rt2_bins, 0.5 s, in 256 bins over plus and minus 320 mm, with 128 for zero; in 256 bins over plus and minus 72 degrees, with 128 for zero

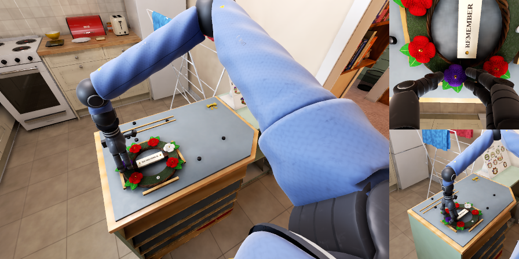R 687 11 60, 0 1 -100, -100 5 0, 46, tips 0 -34 177, 15 34 178, -15 35 178. Base. Camera 130 -43 683, 65 -35 -68, -48 -88 0

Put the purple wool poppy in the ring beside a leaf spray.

0 128 128 139 128 128 128 141 128 122 128 128 133 128 128 133 128 128 128 128
